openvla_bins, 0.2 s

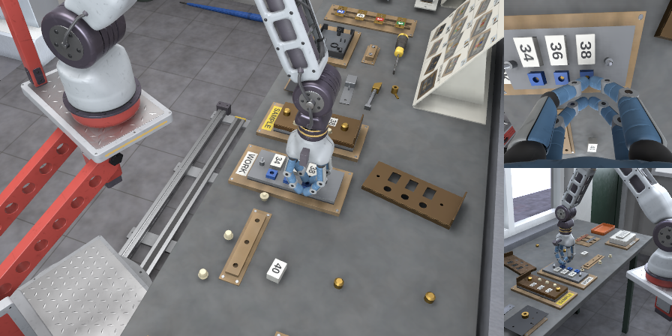R 118 33 1042, 0 69 72, 93 27 -26, 0, tips 18 -5 147, 18 9 147, -18 7 147, -18 -7 147. Base. Camera 830, 1 -69 -72

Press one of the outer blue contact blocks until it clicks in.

128 128 128 128 128 128 0 128 131 127 128 125 126 128 123 126 128 131 126 128 128 128
